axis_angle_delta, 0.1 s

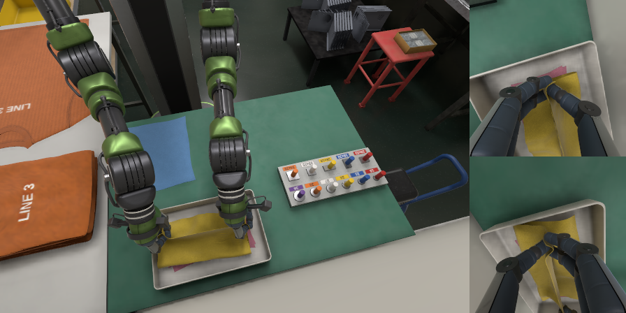R 725 -63 67, 11 4 -99, -98 20 -10, 0, tips 0 -4 146, 12 4 146, -12 5 148. L 746 154 60, 24 19 -95, 91 -38 15, 0, tips 0 6 146, 12 -3 147, -12 -4 147. Base. Camera 861 95 707, -45 11 -89, 24 97 0

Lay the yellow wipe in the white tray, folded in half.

right position: -1.2 -0.1 -1.2; rotation: -0.25 0.89 0.37 1.1; thumb: 0.0 1.7 -0.8; index: 0.0 -1.0 -0.5; middle: 0.0 -1.5 -0.7
left position: -0.9 -0.1 -1.1; thumb: 0.0 -1.6 -0.9; index: 0.0 1.3 -0.6; middle: 0.0 1.3 -0.6
base: 0.0 0.0 0.0
